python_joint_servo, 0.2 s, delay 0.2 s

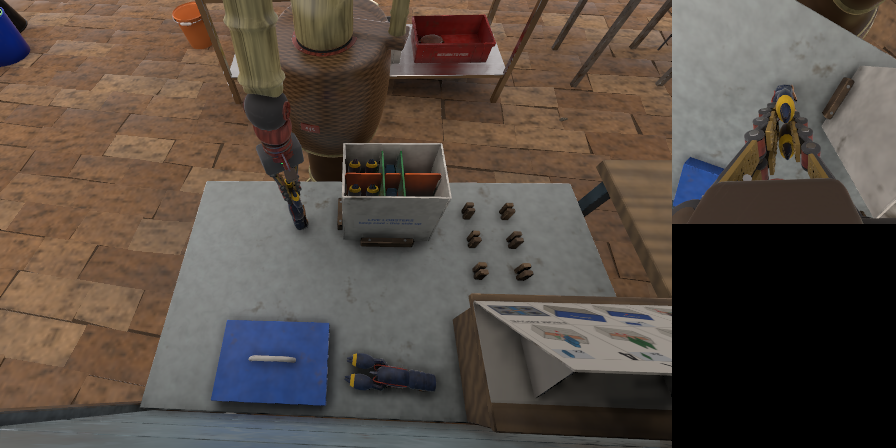R joints -5 22 32 115 1 11 140, 443 40 153, 0 0 -100, -70 71 0, 15. Torso joints 354. Base. Camera 838 325 821, -44 -18 -88, -32 95 -4
arm.servo_j([-0.094, 0.380, 0.563, 2.005, 0.016, 0.187, 2.444])
arm.gripper.move(0.015)
torso.move(0.354)
base.move(0.000, 0.000, 0.000)

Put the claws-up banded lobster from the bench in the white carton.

arm.servo_j([-0.121, 0.197, 0.472, 2.090, 0.000, 0.377, 2.396])
arm.gripper.move(0.005)
